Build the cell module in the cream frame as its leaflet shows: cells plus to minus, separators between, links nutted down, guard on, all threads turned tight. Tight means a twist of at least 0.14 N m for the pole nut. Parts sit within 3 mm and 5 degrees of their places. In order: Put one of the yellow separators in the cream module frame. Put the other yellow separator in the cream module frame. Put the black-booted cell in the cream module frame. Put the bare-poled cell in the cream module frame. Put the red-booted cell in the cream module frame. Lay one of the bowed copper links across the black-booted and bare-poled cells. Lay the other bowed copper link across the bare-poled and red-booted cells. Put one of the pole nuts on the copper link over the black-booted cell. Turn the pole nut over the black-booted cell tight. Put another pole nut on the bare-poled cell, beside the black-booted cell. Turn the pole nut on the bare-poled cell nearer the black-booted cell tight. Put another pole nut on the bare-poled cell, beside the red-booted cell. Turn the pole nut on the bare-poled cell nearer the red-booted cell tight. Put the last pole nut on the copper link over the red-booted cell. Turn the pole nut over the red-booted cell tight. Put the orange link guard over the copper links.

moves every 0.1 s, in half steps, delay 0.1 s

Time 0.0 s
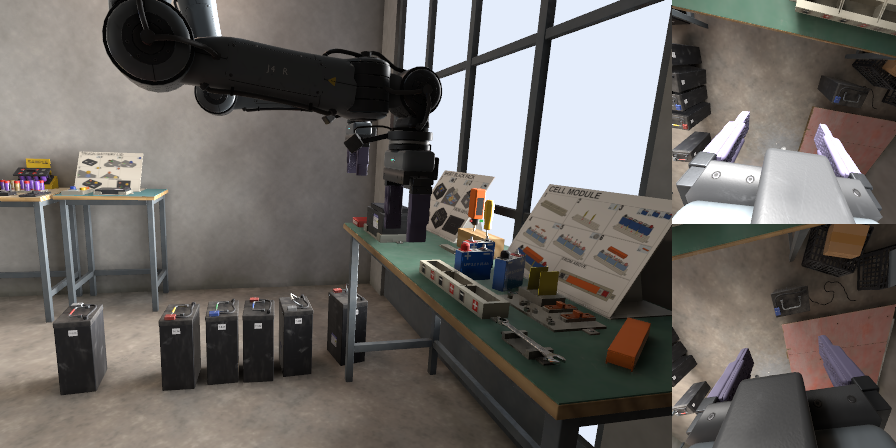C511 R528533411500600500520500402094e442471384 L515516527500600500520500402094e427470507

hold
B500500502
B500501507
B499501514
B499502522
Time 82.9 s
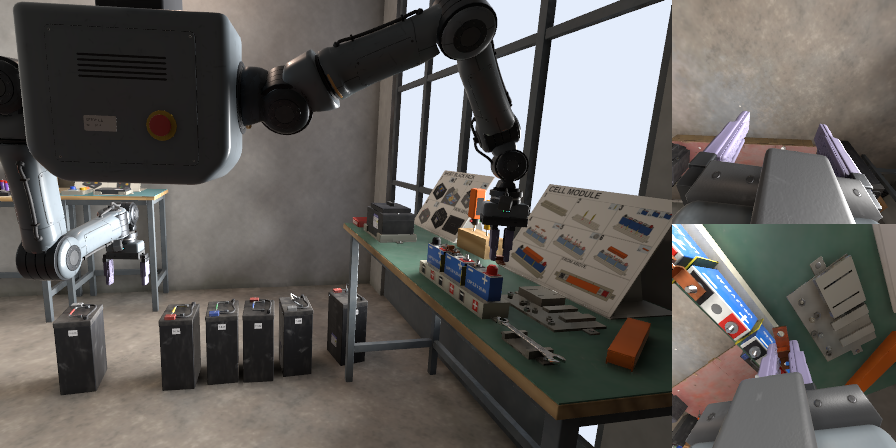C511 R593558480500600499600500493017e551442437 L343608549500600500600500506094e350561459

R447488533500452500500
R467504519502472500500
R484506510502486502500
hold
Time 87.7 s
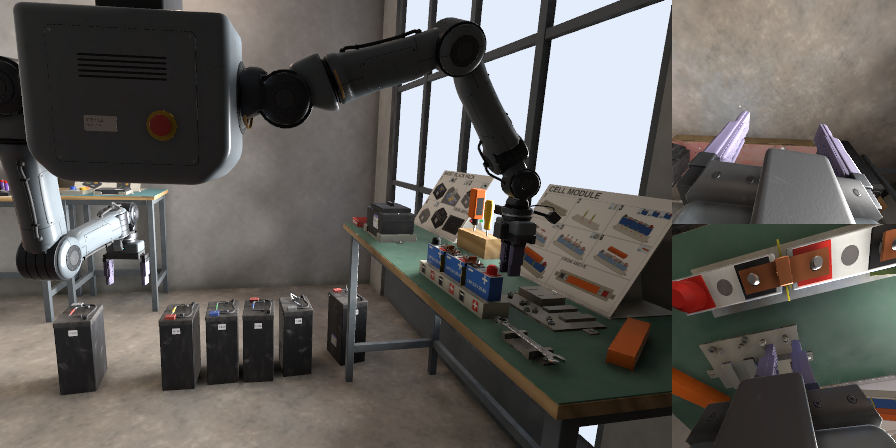C511 R608574485499600500480500598022e556452459 L343608549500600500600500506094e350562459

R500524500
R500508500
hold
hold
R500518502500500500494
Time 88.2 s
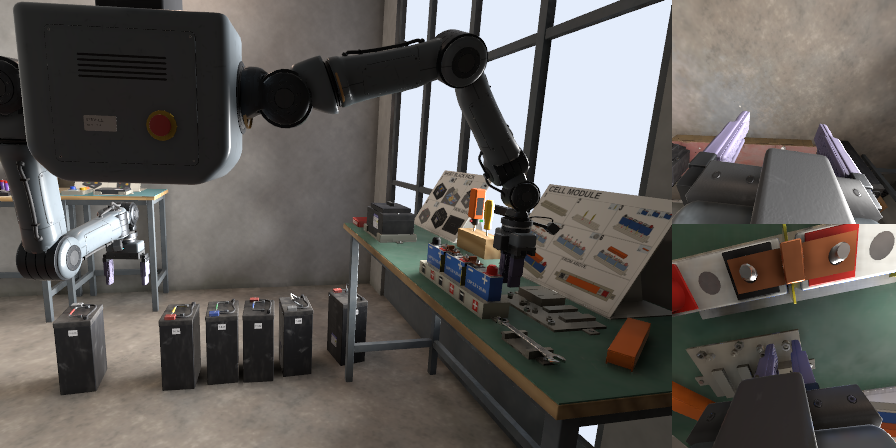C511 R609577485500600500480500598022e557454459 L343608549500600500600500506094e350561459

R502532502498498500500
R500528502
R500516500
R500510500
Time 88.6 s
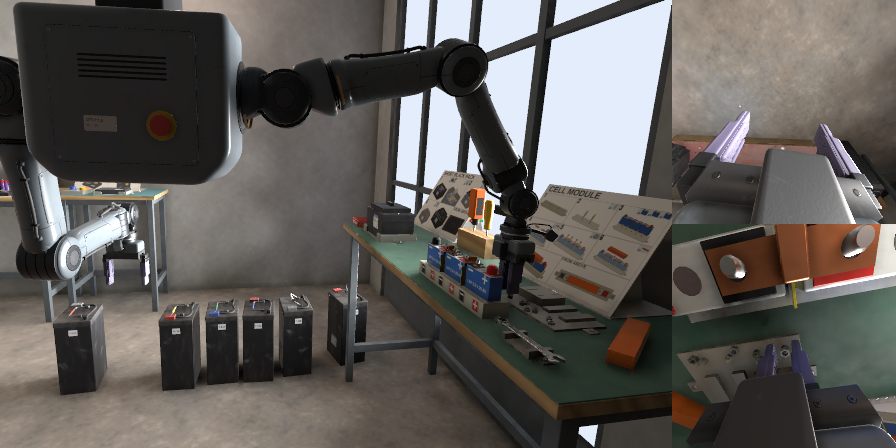C511 R609583485500600499480501598020e558459460 L343608549500600500600500506094e350561459

R500508500
hold
R500502500
hold
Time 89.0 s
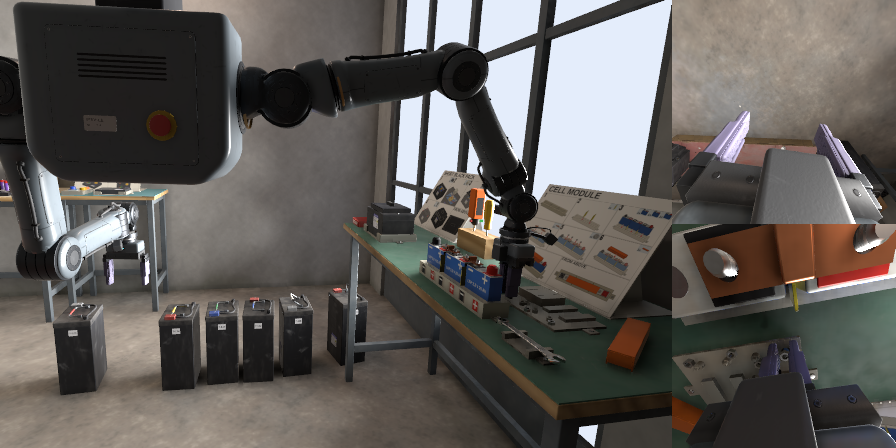C511 R609584485500600499480501598016e558460460 L343608549500600500600500506094e350561459

R500500500
R500500500500500500484
hold
hold
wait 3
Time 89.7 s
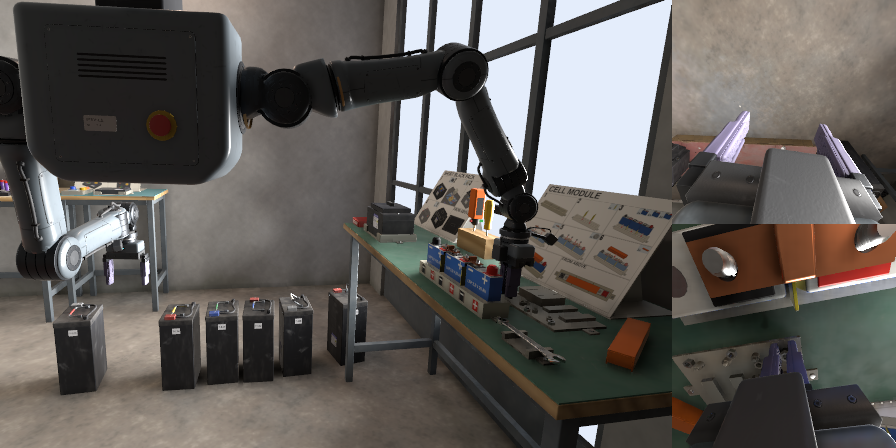C511 R609584485500600499480501598012e558460460 L343608549500600500600500506094e350561459

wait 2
R500492500
R500482500
R497454504
R491426509
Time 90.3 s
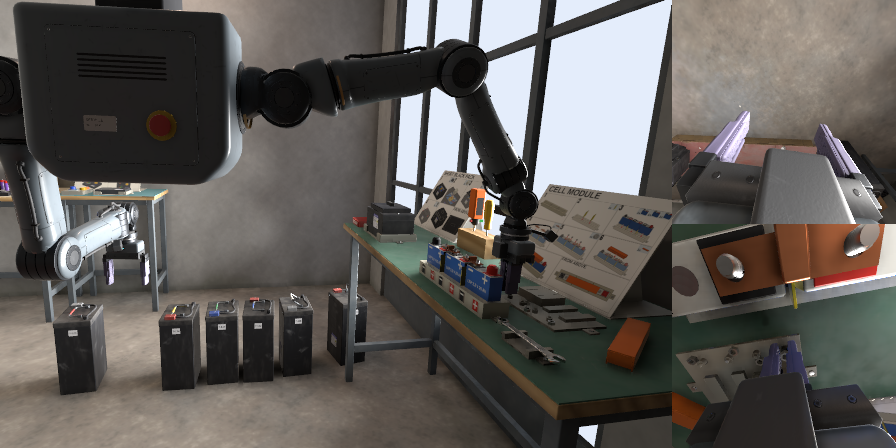C511 R608579486500600499480501598012e557456459 L343608549500600500600500506094e350561459

R476418527e478430501
R457428546e475434505
R439446560e477448507
R430460569
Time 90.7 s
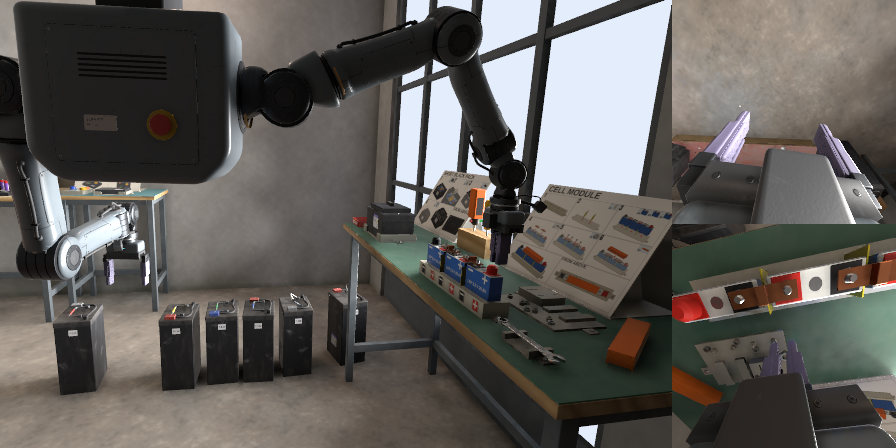C511 R600563495501600500480501598012e552442460 L343608549500600500600500506094e350561459

R427466570
R431466571
R431466571
R434472567
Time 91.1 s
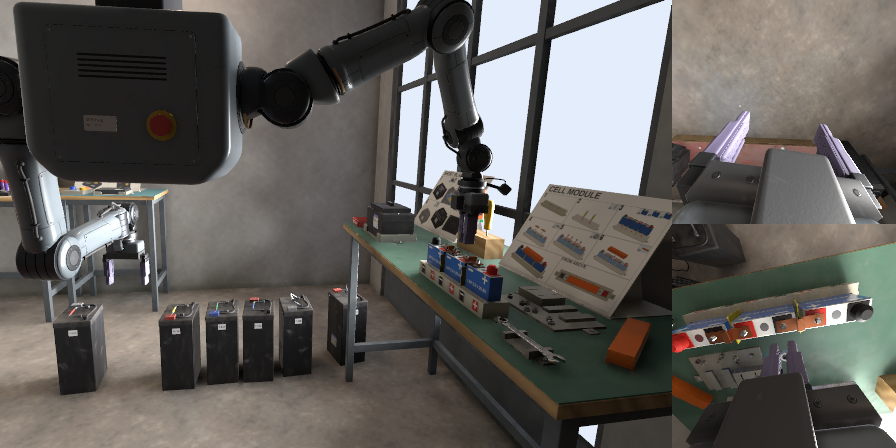C511 R584555511500600499480501598012e549436463 L343608549500600500600500506094e350561459

R450492549
R472510528502502500500
R488512510
hold
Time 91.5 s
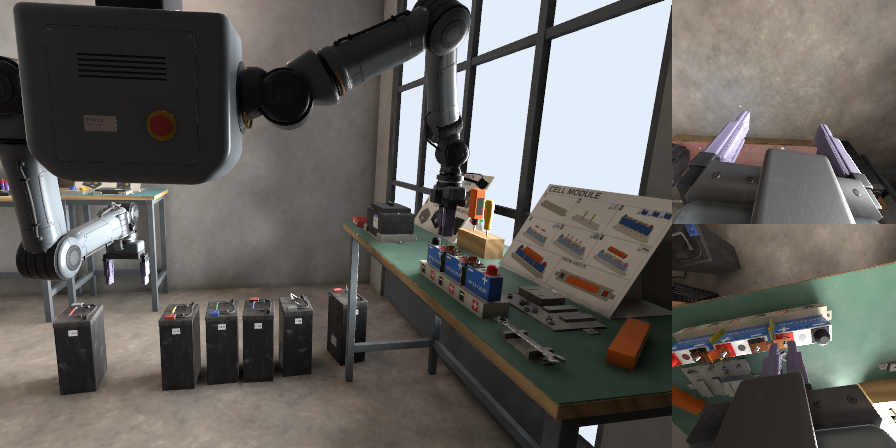C511 R576555518500600500480500598012e549437465 L343608549500600500600500506094e350561459

hold
R500500502
hold
R500502500
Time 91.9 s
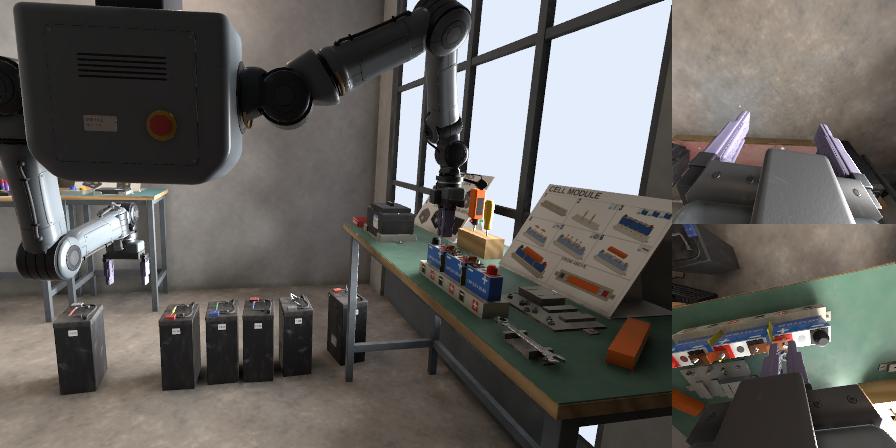C511 R576555518500600500480500598012e549437465 L343608549500600500600500506094e350561459

R500510498
R500518500
R502520500
R502518500
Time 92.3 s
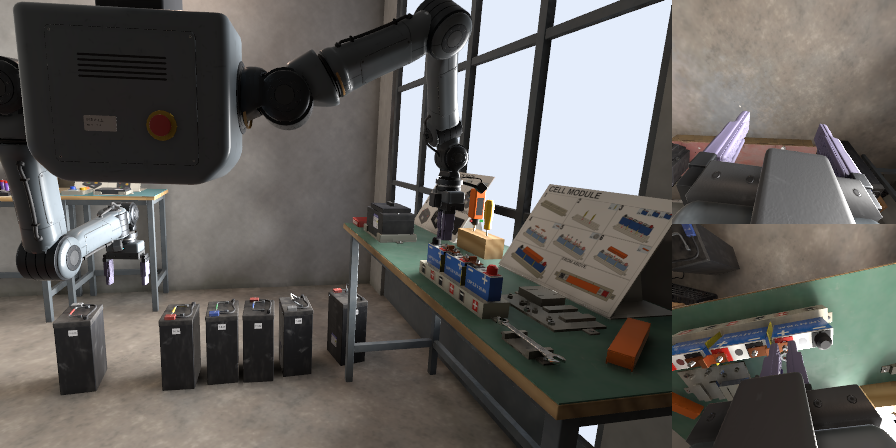C511 R576559518500600500480500598012e550439466 L343608549500600500600500506094e350561459

R500514500
R500510500
R500508500
R500506500
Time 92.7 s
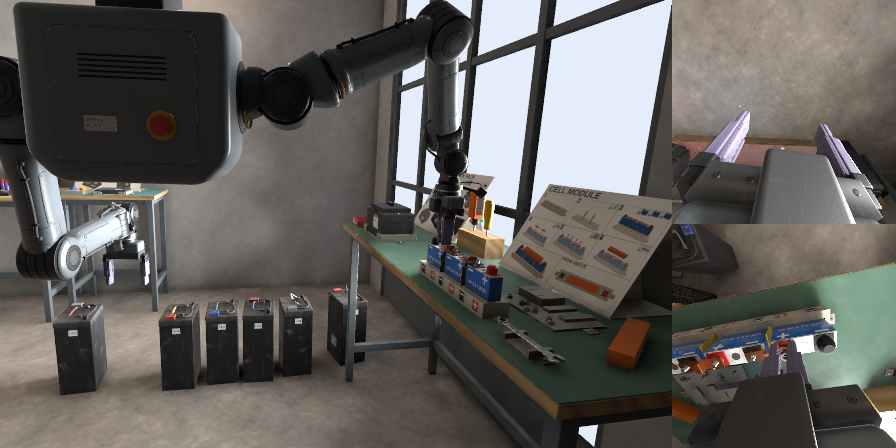C511 R576561518500600500480500598012e551441466 L343608549500600500600500506094e350561459

R500504500
hold
hold
R499502504500548500500
R501502506500598500500e514526486
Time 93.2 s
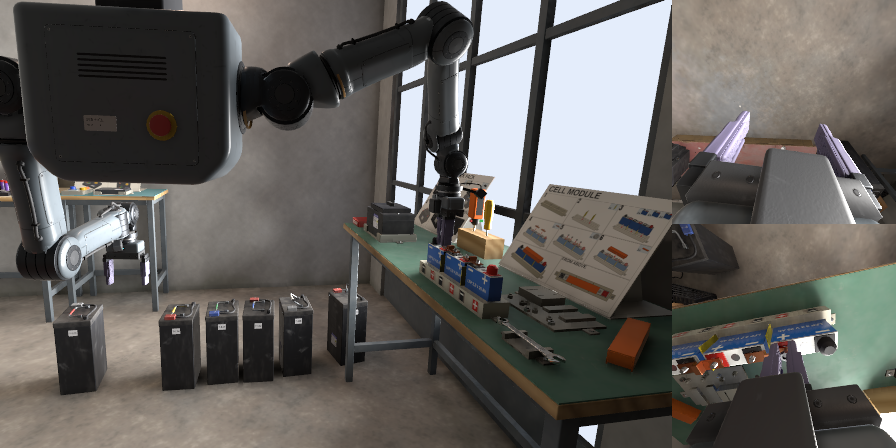C511 R576561518500600500495500600012e552443465 L343608549500600500600500506094e350561459

R501502508500616500500
R503502507500618500500
R505502507500616500500
R505502505500616500500
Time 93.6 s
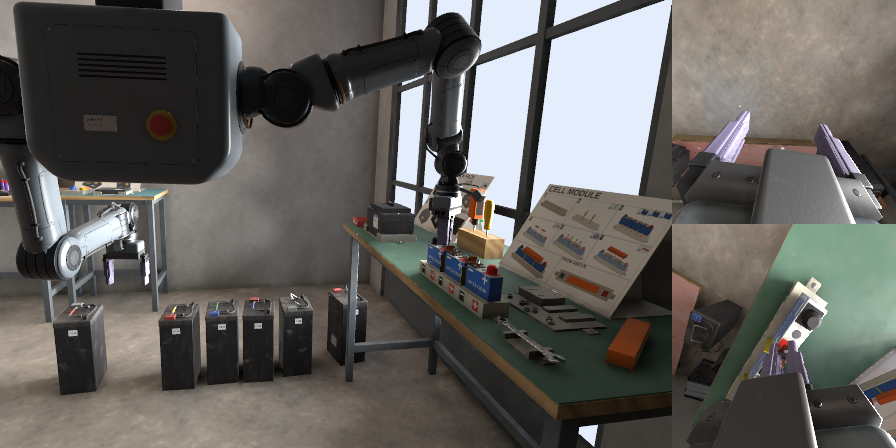C511 R577562520500600499575501566012e555450462 L343608549500600500600500506094e350561459

R506502503500618498500
R506502501500618498500
R506502501500616500500
R506502499502616500500
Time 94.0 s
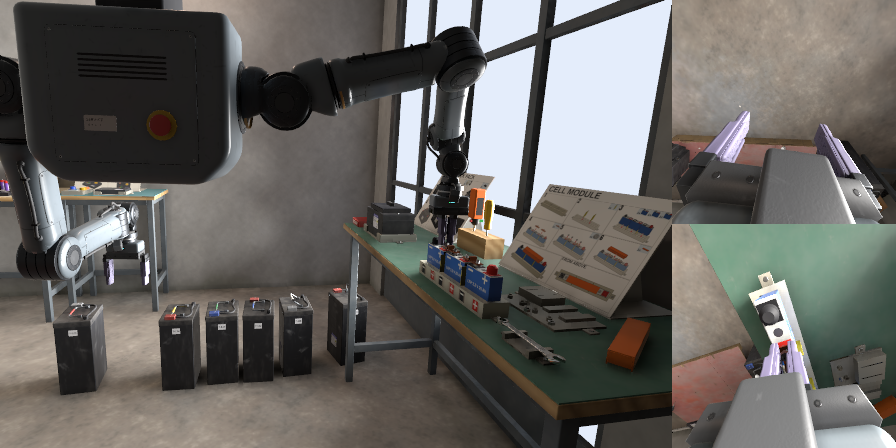C511 R578562520500600499598500483012e557456459 L343608549500600500600500506094e350561459

R505502497500616500500
R505502497500616500500
R503502496500616500500
R501502494500608500500
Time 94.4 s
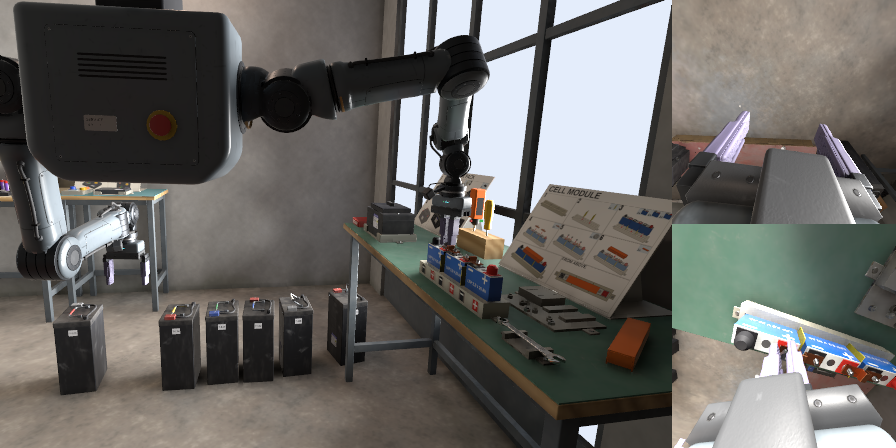C511 R580562519500600500548500412012e558460456 L344608549500600500600500506094e350561459

R500502498500566500500
R500502500500522500500
hold
hold
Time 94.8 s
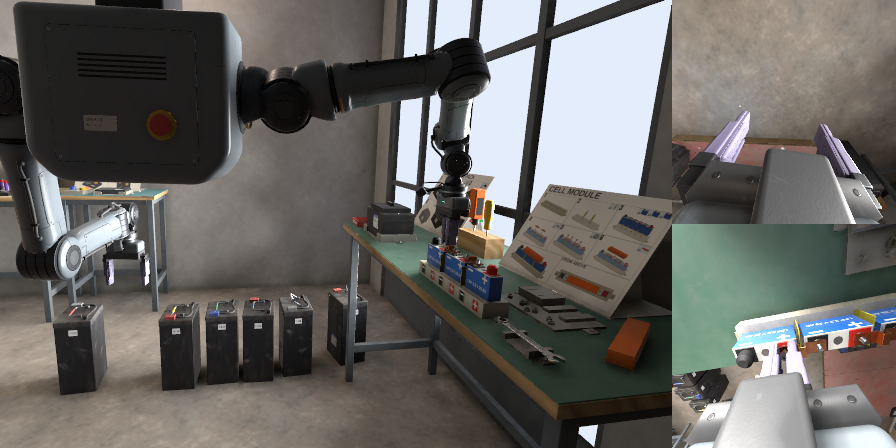C511 R580562519500600500520500402012e559461456 L343608549500600500600500506094e350561459

R500502502500500500510
R500502502500500500504
hold
R500494500
R500488502500490500500
R499490504500448500500e496482501
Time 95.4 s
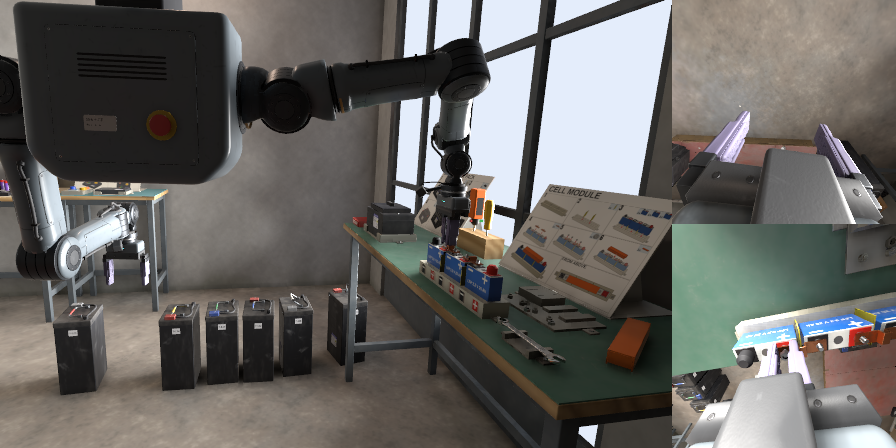C511 R580561519500600500520500402016e559460456 L343608549500600500600500506094e350561459

R497496506500406500500
R495500505500388500500
R495500505500384500500
R493500503500384500500
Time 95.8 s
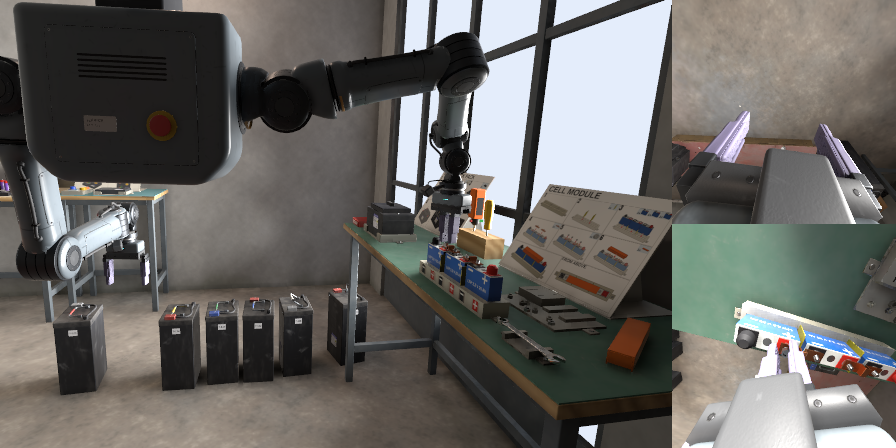C511 R579560520500600500579500439016e558457458 L343608549500600500600500506094e350562459

R493500503500384500500
R494500501500384500500
R494500499500384502500e490468513
R492498497500384502500
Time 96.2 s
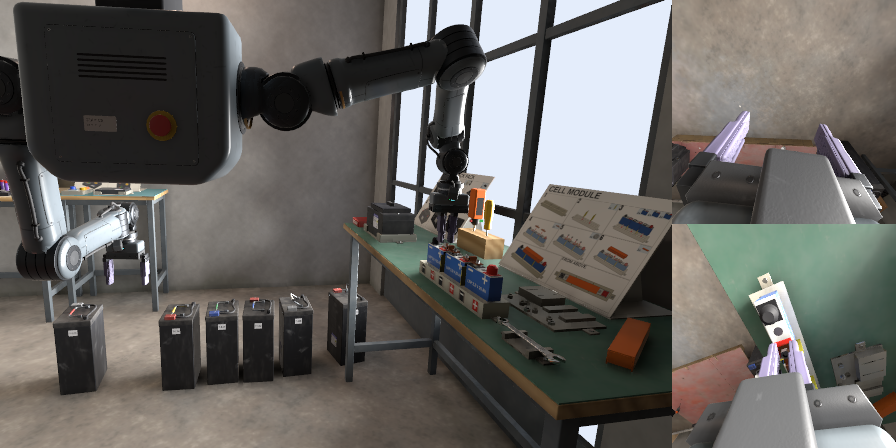C511 R578560521500600500597500524016e556451460 L343608549500600500600500506094e350561459

R493500495500384500500
R495500493500384500500
R497500493500384500500
R501500494502384500500
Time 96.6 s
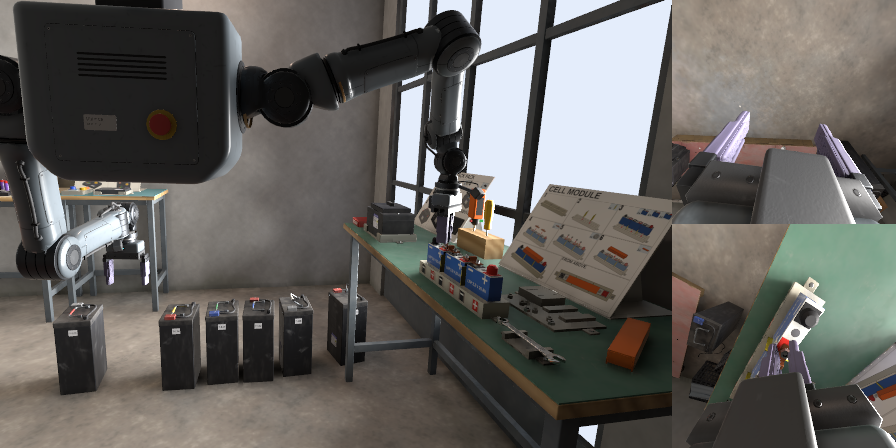C511 R576560519500600499542500591016e553444464 L343608549500600500600500506094e350561459

R499500494500392502500e481468521
R499506496500434500500
R500510500
R500508500500498500500
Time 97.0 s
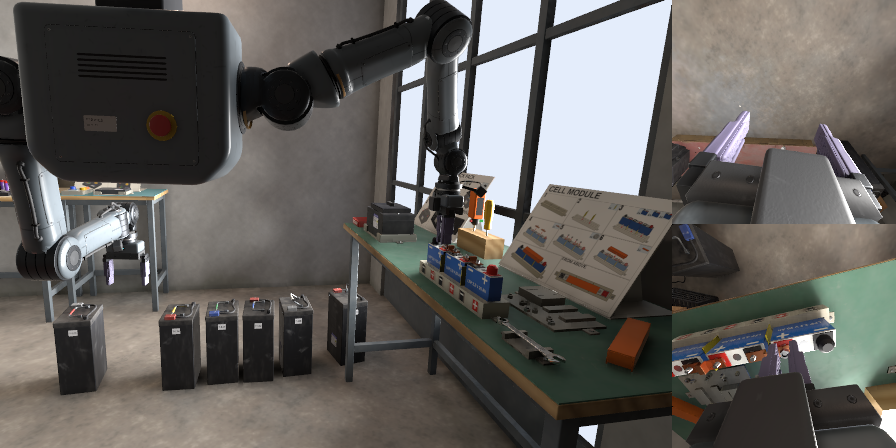C511 R576561518500600500480500598016e551441467 L343608549500600500600500506094e350562459

R500502500500500500484
hold
hold
hold
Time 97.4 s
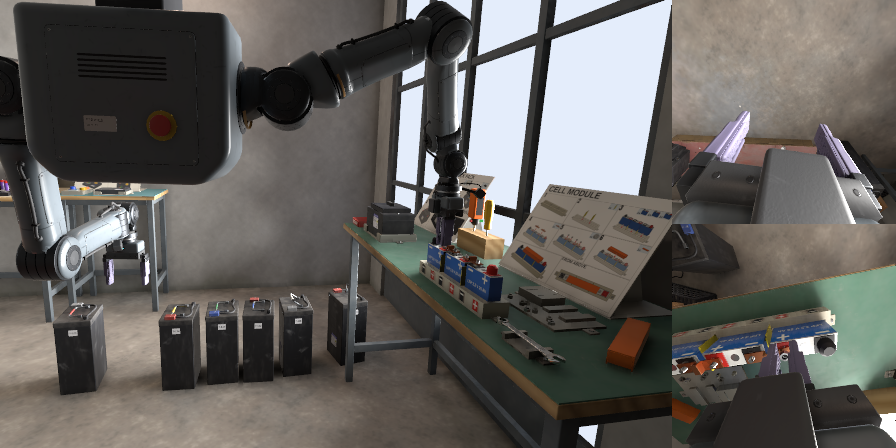C511 R576561518500600500480500598013e551441467 L343608549500600500600500506094e350562459

hold
hold
R500500500500508500500
R501500504500550500500
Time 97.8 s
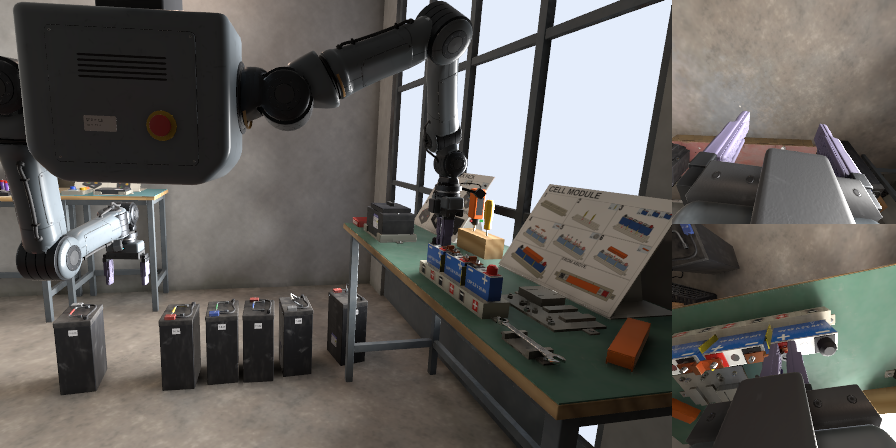C511 R576561518500600500482500598012e551441466 L343608549500600500600500506094e350562459

R501500506500594500500
R503502507500612500500
R503502507500616500500
R505502505500616500500e514532486
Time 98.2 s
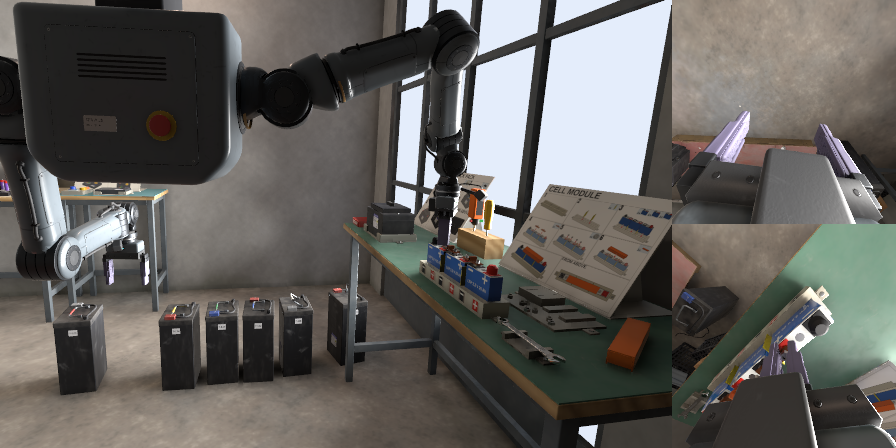C511 R576562520500600500559500581012e555448462 L343608549500600500600500506094e350562459

R505502505500616500500
R508502503500616500500
R508502503500616500500
R508502501500616500500
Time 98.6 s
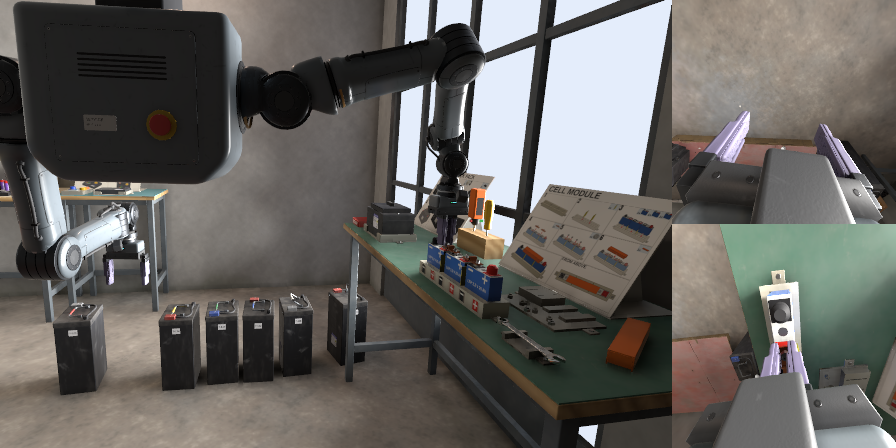C511 R578562520500600499600500505012e557455459 L343608549500600500600500506094e350561459

R506502499500616498500
R507502497500616498500
R505502495500616500500
R505502495500616500500
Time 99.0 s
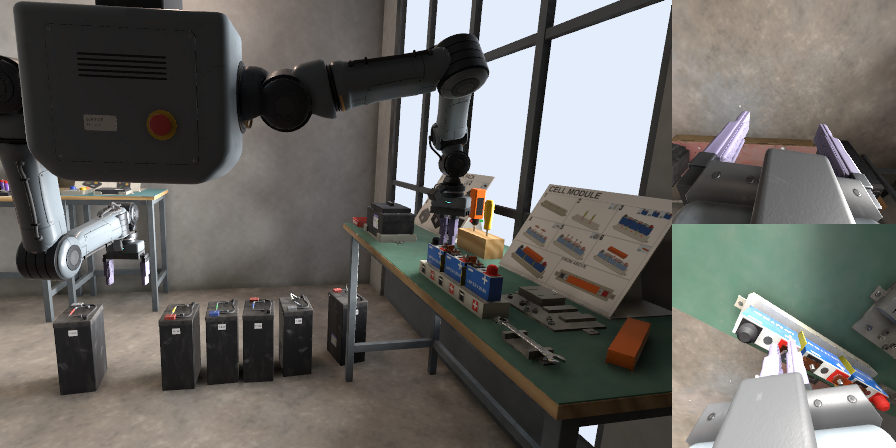C511 R579562520500600500566500425012e558459457 L343608549500600500600500506094e350561459

R503502494500608500500
R501502496500566500500
R500502500500522500500
hold
